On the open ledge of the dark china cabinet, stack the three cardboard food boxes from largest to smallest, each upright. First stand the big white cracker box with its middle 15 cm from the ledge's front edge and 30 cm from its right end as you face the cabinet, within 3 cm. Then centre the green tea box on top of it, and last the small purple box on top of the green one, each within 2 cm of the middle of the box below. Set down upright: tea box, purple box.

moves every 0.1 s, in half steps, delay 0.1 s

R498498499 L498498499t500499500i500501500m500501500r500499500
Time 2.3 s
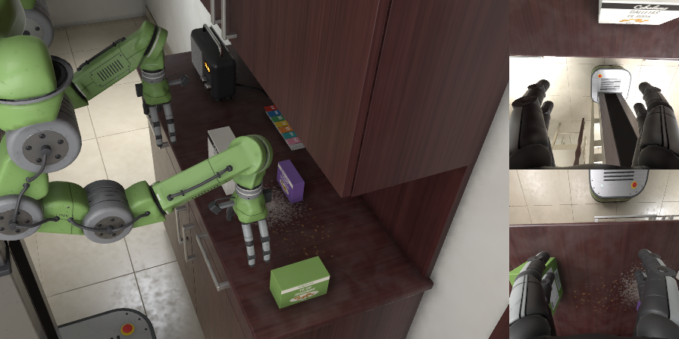C541 R500746465500600500463500593126t518426647i518574647m482574647r482426647e429698437 L439728547500600500537500407126t518574647i518426647m482426647r482574647e372692521

R502486494501500498500t500506500i500494500m500494500r500506500 L502498497504496498500t500494500i500506500m500506500r500494500
R511468486502500494500t500512500i500489500m500489500r500511500 L511500496508488496500t500488500i500512500m500512500r500488500
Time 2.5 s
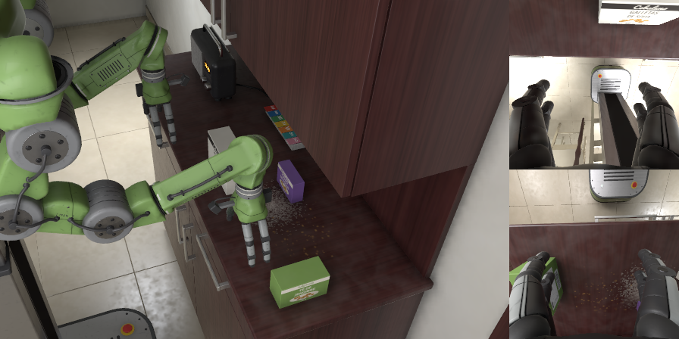C541 R500746465500600500463500593126t518426647i518573647m482573647r482427647e429698437 L439728547500600500537500407126t518573647i518427647m482427647r482573647e372692521

R521456473504500488500t500511500i500489500m500489500r500511500 L519498495513482493500t500489500i500512500m500512500r500488500
R533456462506500482500t500509499i500490499m500490499r500510499 L526498493516476490500t500492500i500506500m500506500r500494500
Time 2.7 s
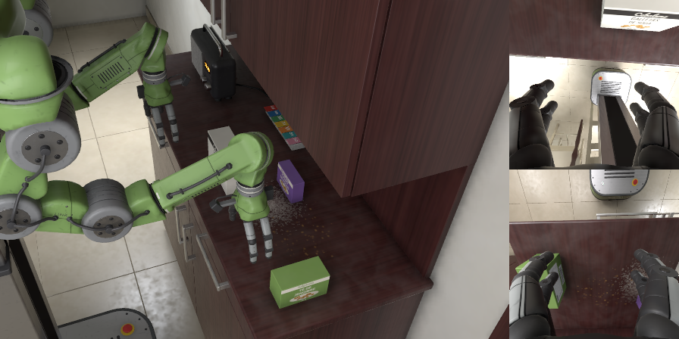C541 R502741463503600501463500593114t518435647i518565647m482565647r482435647e429697437 L441728547502600504542503409114t518565647i518435647m482435647r482565647e372694521

R543470452509500476500t500506500i500489500m500489500r500511500 L530498491517472491500t500499501i500505501m500505501r500495501
R550490443511500473500t500505500i500491500m500491500r500509500e493510492 L532498492520472491500t500504500i500502500m500502500r500498500e515516507
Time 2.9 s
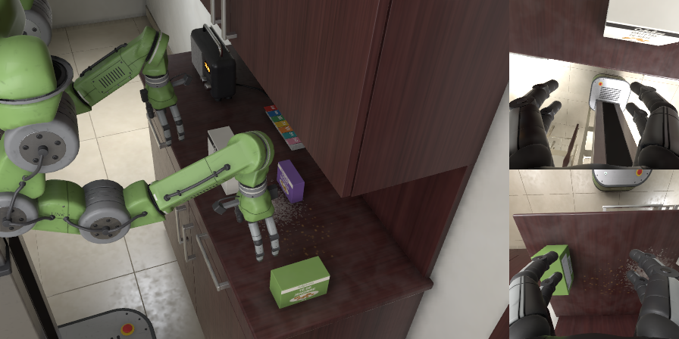C541 R508737457513599505463500593100t518441647i518558647m482558647r482443647e429697435 L445728546505599513554508416105t518560647i518439647m482439647r482561647e374698522

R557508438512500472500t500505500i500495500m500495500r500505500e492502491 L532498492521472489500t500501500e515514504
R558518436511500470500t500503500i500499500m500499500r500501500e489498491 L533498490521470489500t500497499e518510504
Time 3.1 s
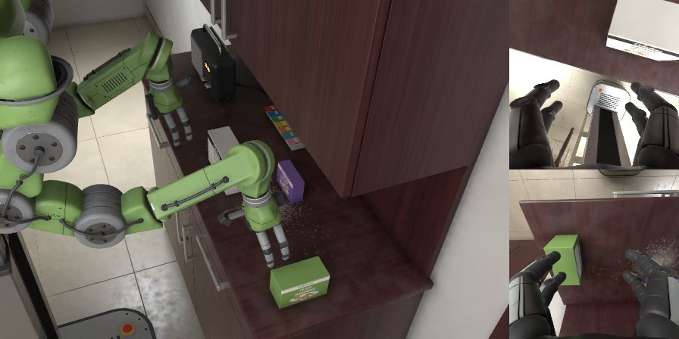C541 R515737451522597510463499593093t518444647i518553647m482553647r482447647e427698433 L449728546507597522563513423106t518563647i518441647m482441647r482559647e376699523

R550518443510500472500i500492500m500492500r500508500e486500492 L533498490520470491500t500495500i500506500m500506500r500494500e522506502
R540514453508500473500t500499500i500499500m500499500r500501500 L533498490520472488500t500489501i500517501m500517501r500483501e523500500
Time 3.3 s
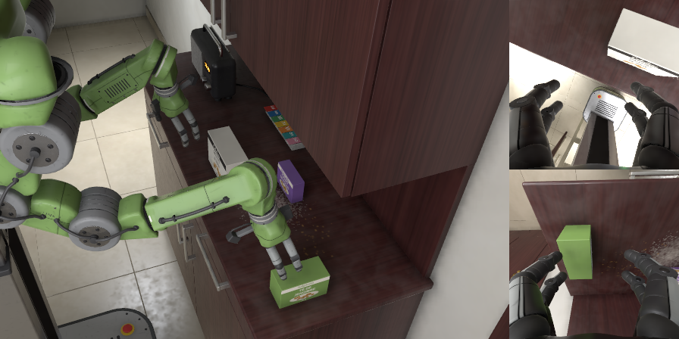C541 R519739446530595513463499593091t518446647i518553647m482553647r482447647e427698432 L452727545507596528569515430103t518560647i518441647m482441647r482559647e377700523

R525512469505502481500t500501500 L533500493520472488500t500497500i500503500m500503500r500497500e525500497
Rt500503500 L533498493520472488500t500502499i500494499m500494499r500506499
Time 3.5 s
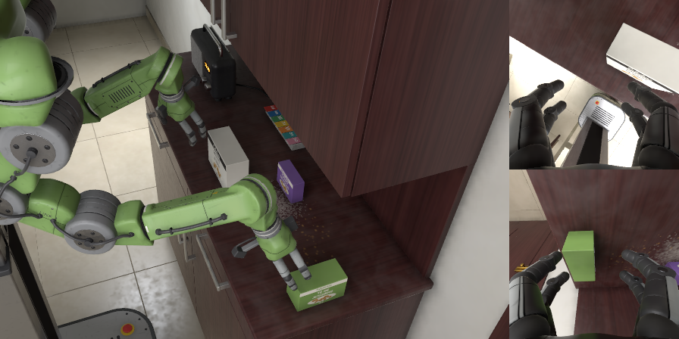C541 R524740441537591515463500593088t518445647i518549647m482549647r482451647e425699431 L456727545507593536577518439088t518555648i518451648m482451648r482549648e380700523

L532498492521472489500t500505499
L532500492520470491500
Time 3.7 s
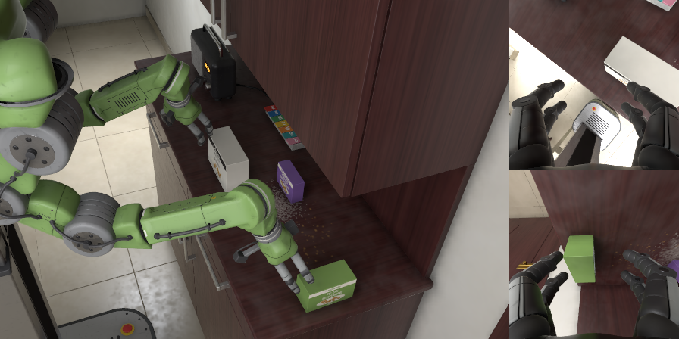C541 R525741440539591515463500593088t518447647i518551647m482551647r482449647e425700431 L460727544507590544584519449096t518557647i518445647m482445647r482555647e383700523

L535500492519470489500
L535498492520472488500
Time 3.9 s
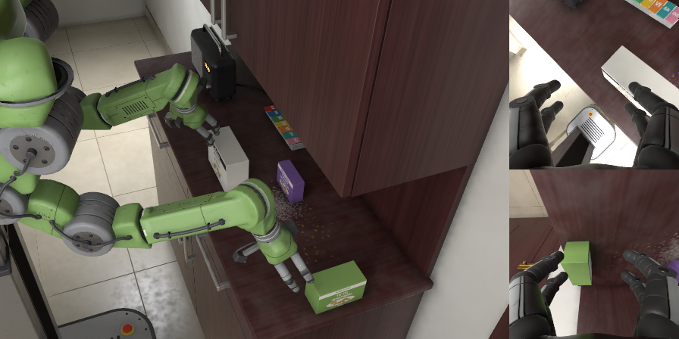C541 R524741441539591515463500593087t518448647i518551647m482551647r482449647e424700431 L465727543503585553591519464101t518559647i518442646m482442646r482558646e391700521

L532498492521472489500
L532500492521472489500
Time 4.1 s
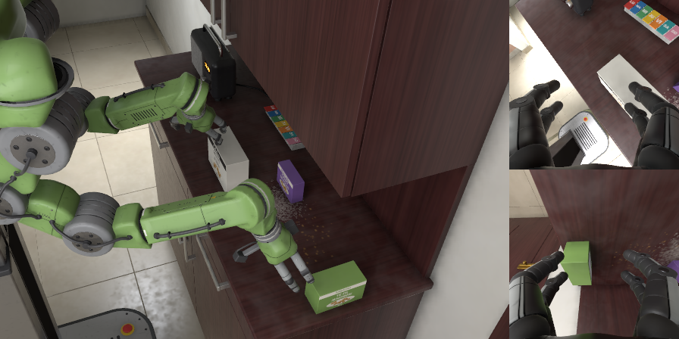C541 R524741441539591515463500593087t518448647i518551647m482551647r482449647e424700431 L468727543501581558595518473101t518559647i518442646m482442646r482558646e393700520

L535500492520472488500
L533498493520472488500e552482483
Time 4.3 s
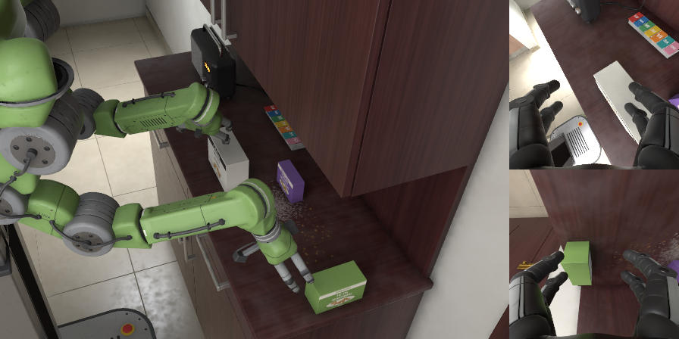C541 R524741441540591515464500593087t518448647i518551647m482551647r482449647e424700431 L471727542498576565598516485101t518559647i518442646m482442646r482558646e399699518

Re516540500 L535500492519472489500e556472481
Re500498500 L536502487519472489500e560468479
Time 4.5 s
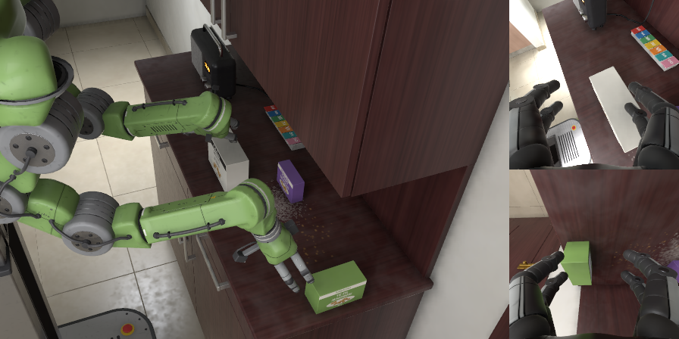C541 R525741441540591515464500593087t518448647i518551647m482551647r482449647e424700431 L475727542493571570599513497101t518559647i518442646m482442646r482558646e405697516

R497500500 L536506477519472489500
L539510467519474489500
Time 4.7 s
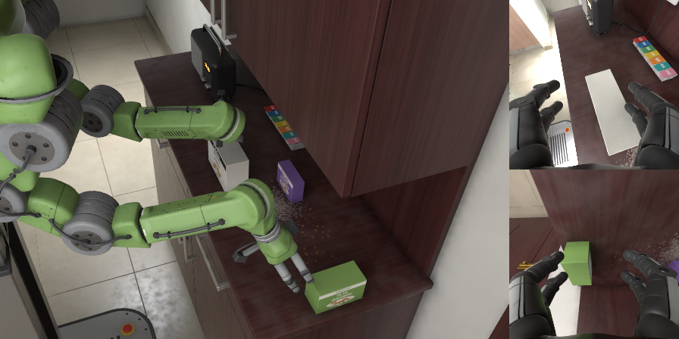C541 R525741441540591515464500593087t518448647i518551647m482551647r482449647e424699431 L481727539486565575599508512101t518559647i518442646m482442646r482558646e415692513

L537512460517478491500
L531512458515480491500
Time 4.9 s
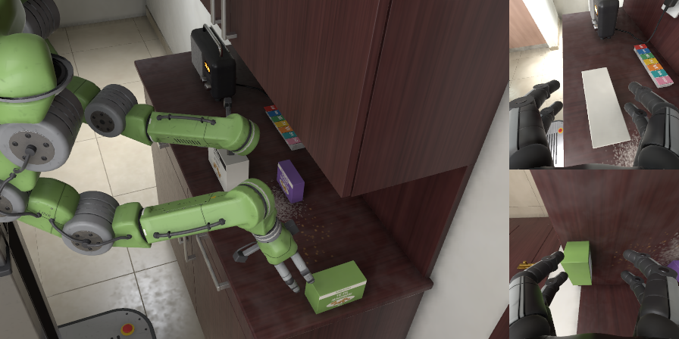C541 R525741441540591515464500593087t518448647i518551647m482551647r482449647e424699431 L484729536482561577598505519101t518559647i518442646m482442646r482558646e419691511

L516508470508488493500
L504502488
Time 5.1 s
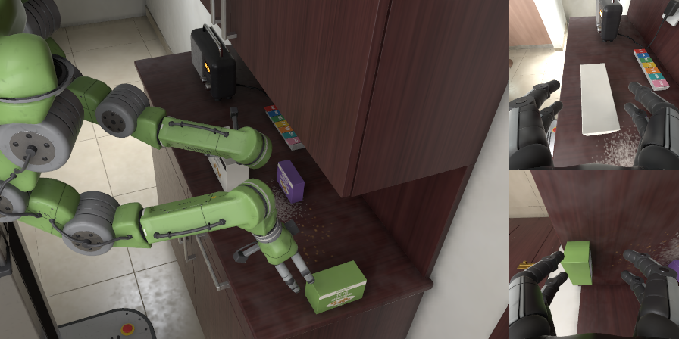C541 R525741440539591515464500593087t518448647i518551647m482551647r482449647e424699431 L487730532478557579596501527101t518559647i518442646m482442646r482558646e427687507

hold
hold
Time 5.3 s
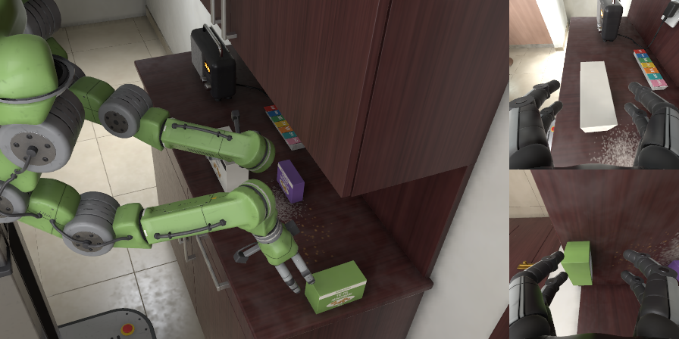C541 R525741440539591515464500593087t518448647i518551647m482551647r482449647e424699431 L488730531478557579596500527101t518559647i518442646m482442646r482558646e428687506

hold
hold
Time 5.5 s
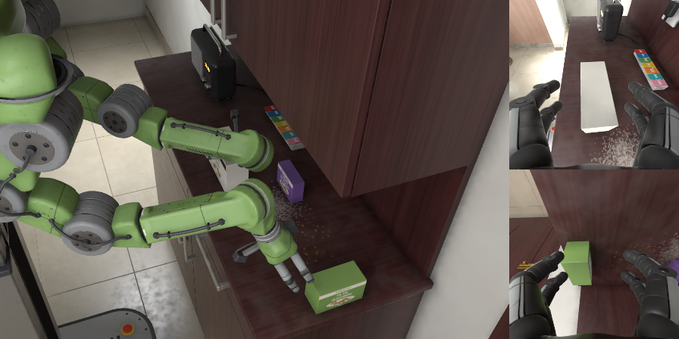C541 R524741441540591515463500593087t518448647i518551647m482551647r482449647e424699431 L487730531478557579596500527101t518559647i518442646m482442646r482558646e428687506

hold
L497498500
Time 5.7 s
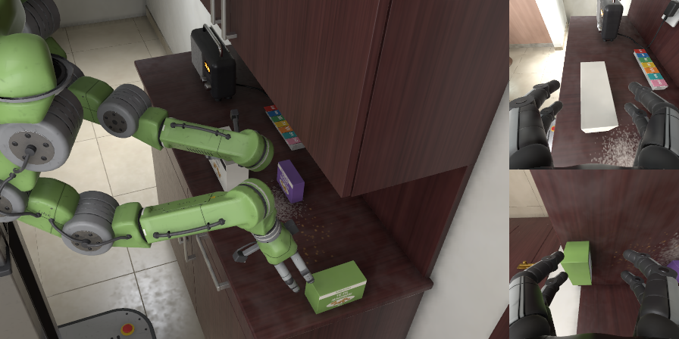C541 R525741441539591515463500593087t518448647i518551647m482551647r482449647e424699431 L487730531478557579596500527101t518559647i518442646m482442646r482558646e428687506

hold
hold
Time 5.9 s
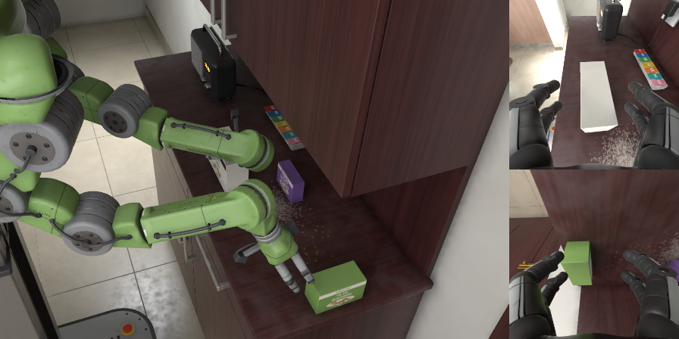C541 R525741440539591515463500593087t518448647i518551647m482551647r482449647e424699431 L488730531478557579596500527101t518559647i518442646m482442646r482558646e428687506

R518490499500498500500 L497508508497494498500t500495500i500504500m500504500r500496500e510494503
R545482495 L498520516494488498500i500505501m500505501r500495501e518494509
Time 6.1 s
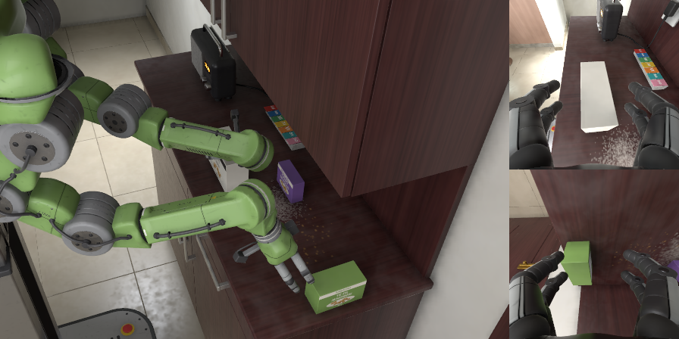C541 R525741440539591515463500593087t518448647i518551647m482551647r482449647e424699431 L487730531478558579596500527101t518559647i518442646m482442646r482558646e428687506

R564486490 L501532518494486498500t500490500i500514501m500514501r500486501e520498511
R573498489500498500500e540496498 L501540518494488498500t500497500i500504500m500504500r500496500e517508511
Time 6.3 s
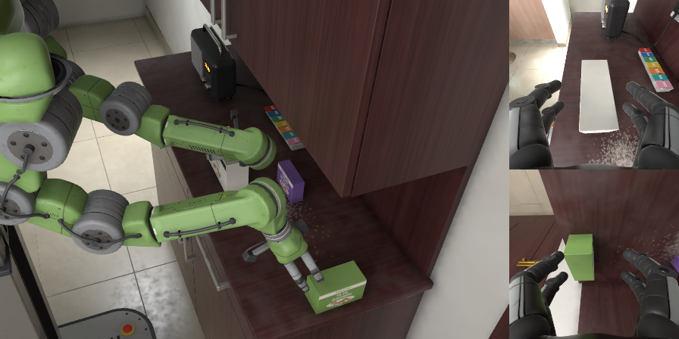C541 R533739439539591516463500593087t518448647i518551647m482551647r482449647e433698431 L487734533473560576594500534090t518553647i518447647m482447647r482553647e431686507

R566506491e565490495 L500542516496492499500i500504500m500504500r500496500e507504508
R552510493 L497540510t500501500i500504500m500504500r500496500
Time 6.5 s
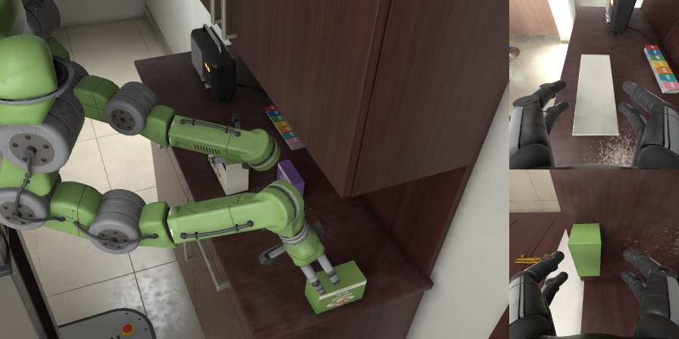C541 R541740438539591516462500592087t518448647i518551647m482551647r482449647e440697430 L488739535471561574593500537085t518551647i518450647m482450647r482550647e432687508

R527506495 L493534505498498499500t500499500i500504500m500504500r500496500
L492528504t500496500i500504500m500504500r500496500
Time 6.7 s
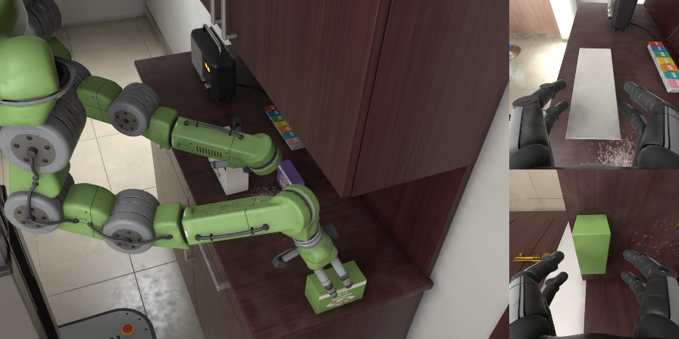C541 R545741438538591516462499592087t518448647i518551647m482551647r482449647e443696430 L488742535470561573593501537083t518552647i518452647m482452647r482548647e433687508

L493520505t500494500i500504500m500504500r500496500
L495514503i500504500m500504500r500496500
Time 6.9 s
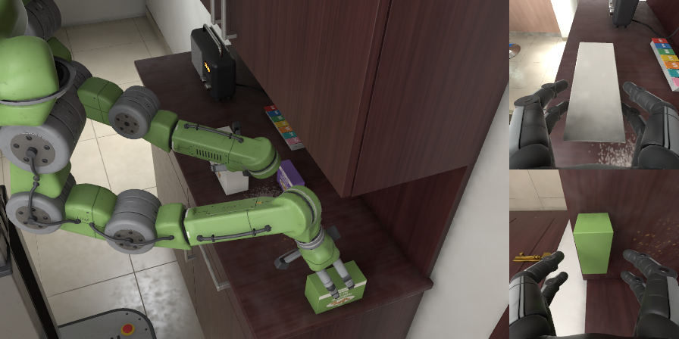C541 R545741437539591516462500592087t518448647i518551647m482551647r482449647e444696430 L487745536470561573593500538079t518549647i518454647m482454647r482546647e432690509

Lt500496500i500504500m500504500r500496500
Lt500497500i500504500m500504500r500496500
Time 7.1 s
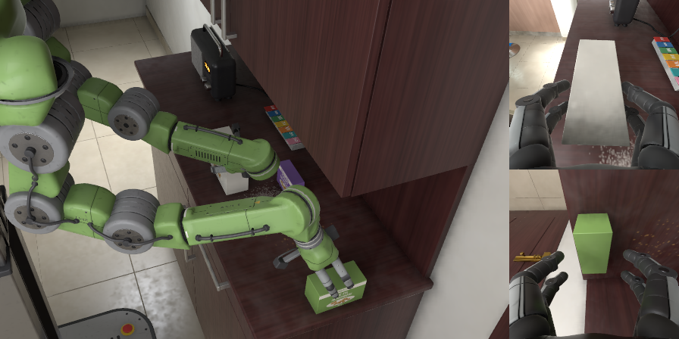C541 R545741437539591516462500592087t518448647i518551647m482551647r482449647e444696430 L487747536470562573593500538073t518546647i518457647m482457647r482543647e432691509

L499500502t500496500i500505500m500505500r500495500
Lt500495500i500505500m500505500
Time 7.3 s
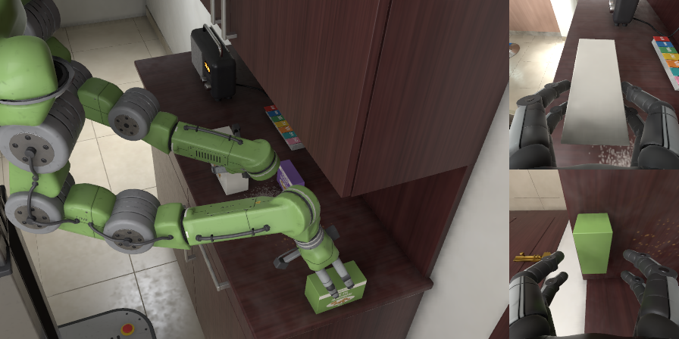C541 R545741437539591516462500592087t518448647i518551647m482551647r482449647e444696430 L487747536470562573593500538069t518544647i518459647m482459647r482541647e432691509

Lt500495500i500505500m500505500r500500499
Lt500495500i500501500m500500499
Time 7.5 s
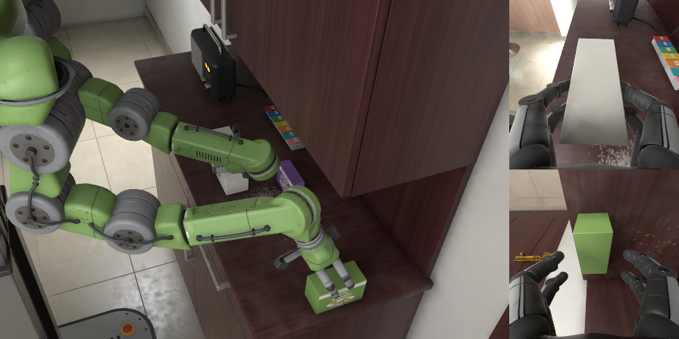C541 R545741437539591516462500592087t518448647i518551647m482551647r482449647e444696430 L487747536470562573593500538063t518541647i518462647m482462647r482541647e432691509

Lt500497499i500505499m500505499r500495499
Lt500490498i500514497m500514497r500484498
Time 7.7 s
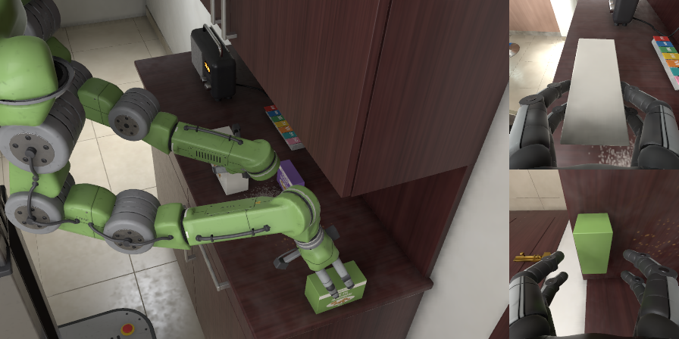C541 R545741437539591516462500592087t518448647i518551647m482551647r482449647e444696430 L487747536470562573593500537062t518540647i518462647m482462647r482541646e432691509

L497498500t500484497i500523495m500523495r500475496
Lt500483497i500525494m500525494r500474495
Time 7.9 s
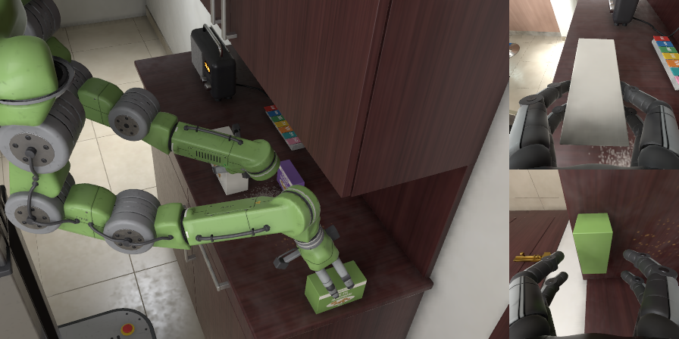C541 R545741437539591516462500592087t518448647i518551647m482551647r482449647e444696430 L487747536470562573593500537060t518539646i518463646m482463646r482539646e432691509

Lm500524495
Lr500476495
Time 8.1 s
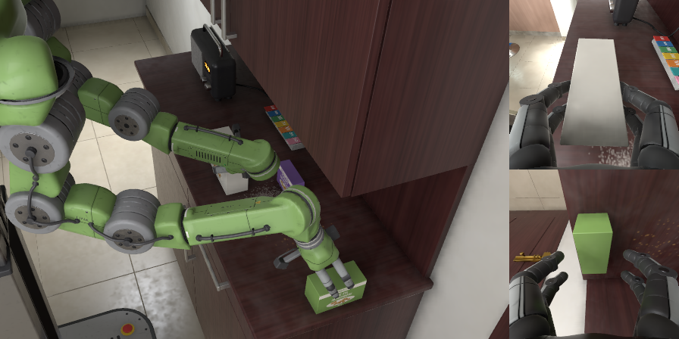C541 R545741438539591516462500592087t518448647i518551647m482551647r482449647e444696430 L487747536470562573593500537058t518538646i518464646m482464646r482538646e432691509

R496496502
R494496501 L496496499
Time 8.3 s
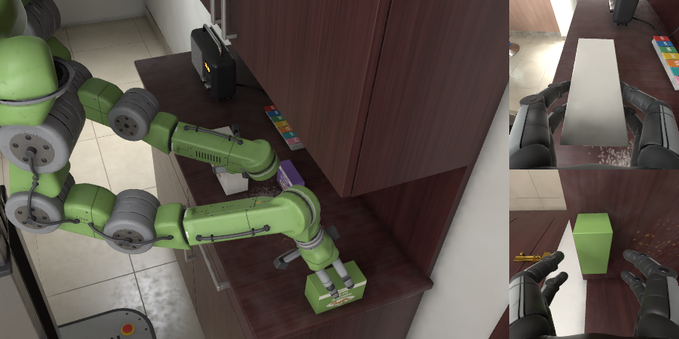C541 R545741438539591516462500592087t518448647i518551647m482551647r482449647e444696430 L487747536471562573593500537058t518538646i518464646m482464646r482538646e432691509

hold
R496498502
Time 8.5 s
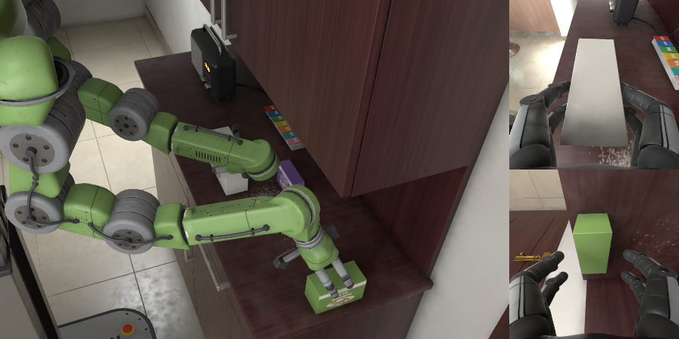C541 R545741437539591516462500592087t518448647i518551647m482551647r482449647e444696430 L487747536471562573593500537058t518538646i518464646m482464646r482538646e432691509

hold
hold
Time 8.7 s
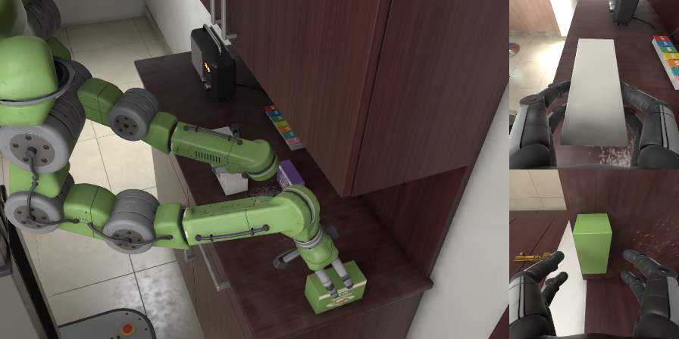C541 R545741438539591516462500592087t518448647i518551647m482551647r482449647e444696430 L487747536471562573593500537058t518538646i518464646m482464646r482538646e432691509

L498486499500502500500
L498476493500506500500
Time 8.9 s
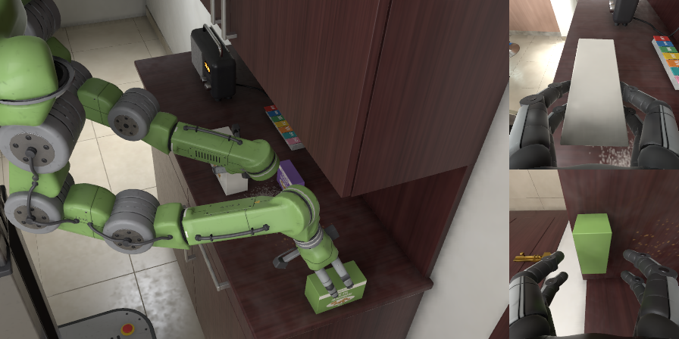C541 R545741438539591516462500592087t518448647i518551647m482551647r482449647e444696430 L487747536471562573593500537058t518538646i518464646m482464646r482538646e432691509

L497476485500514500500
L499478476500520500500
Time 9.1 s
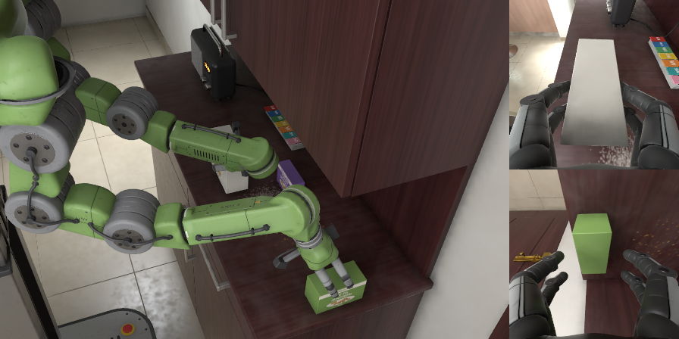C541 R545741438539591516462500592087t518448647i518551647m482551647r482449647e444696430 L487744535473562574594500534058t518538646i518464646m482464646r482538646e431690508

L500482467501528498500
L503488461503534500500
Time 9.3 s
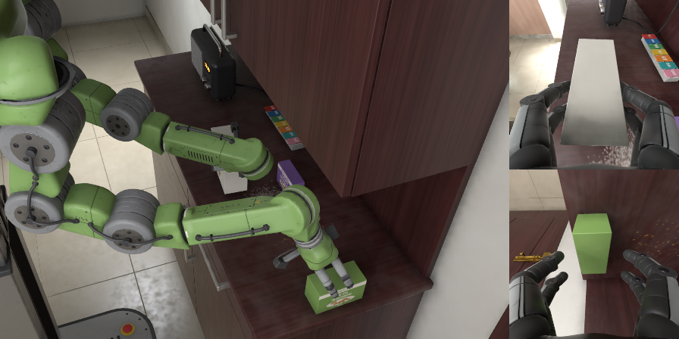C541 R545741438539591516462500592087t518448647i518551647m482551647r482449647e444696430 L488742531483562576597500522058t518538646i518464646m482464646r482538646e426692507

L502494458502536501500
R497498500 L504494457500536500500
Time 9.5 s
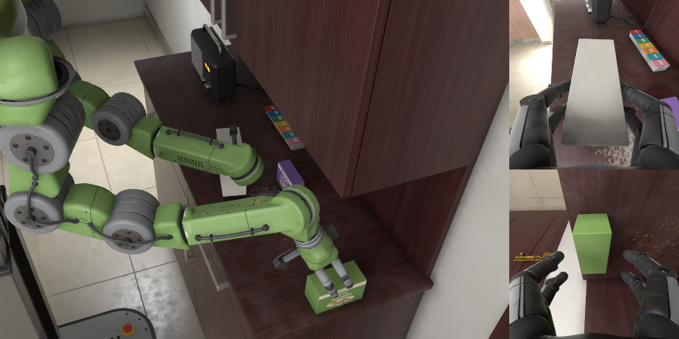C541 R544741438539591516462500592087t518448647i518551647m482551647r482449647e444696430 L489741526493562578600500509058t518538646i518464646m482464646r482538646e422694505

L502496458500536500500
L504494460500536500500
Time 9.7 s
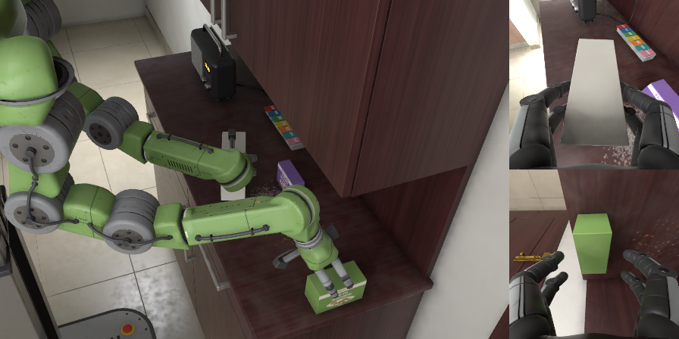C541 R545741437539591516462500592087t518448647i518551647m482551647r482449647e444696430 L490741521504562578600500495058t518538646i518464646m482464646r482538646e417696504

L501494460500536500500
L501492460501536498500
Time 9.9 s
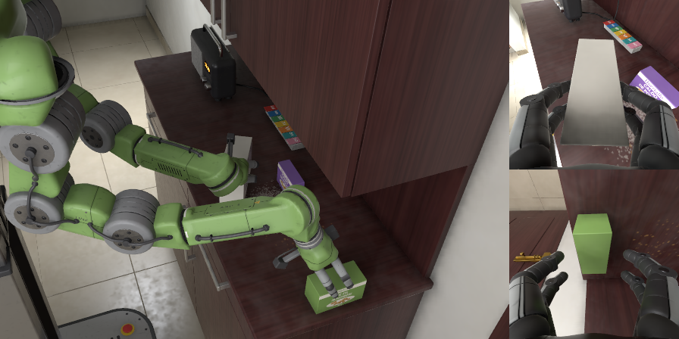C541 R545741437539591516462500592087t518448647i518551647m482551647r482449647e444696430 L491741518512562577599500485058t518538646i518464646m482464646r482538646e415697504

L501494460501538498500
L504494460500538500500
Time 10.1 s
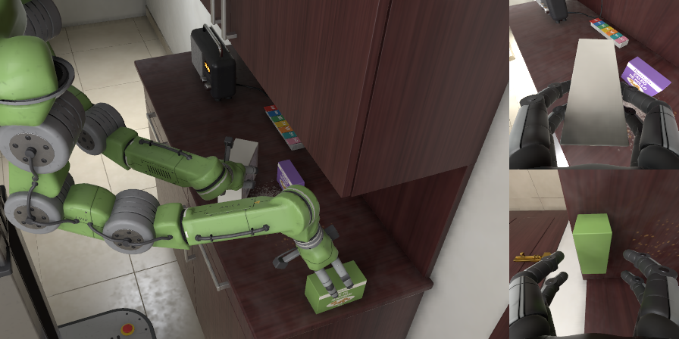C541 R545741438539591516462500592087t518448647i518551647m482551647r482449647e444696430 L492740513523562575596500471058t518538646i518464646m482464646r482538646e411699504

L504494460500536500500
L504494460501536498500
